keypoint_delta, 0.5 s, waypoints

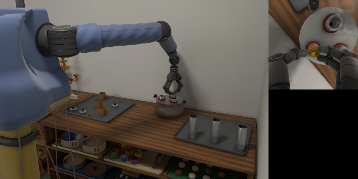R 294 677 1886, 0 100 1, -89 1 -46, 26, tips 0 -26 159, 15 22 160, -15 22 160. Base. Camera 823, 0 32 95, 100 1 0

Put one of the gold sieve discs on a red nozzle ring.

R499498500505501502496501497t500497500i500502500m500502500 B500500500
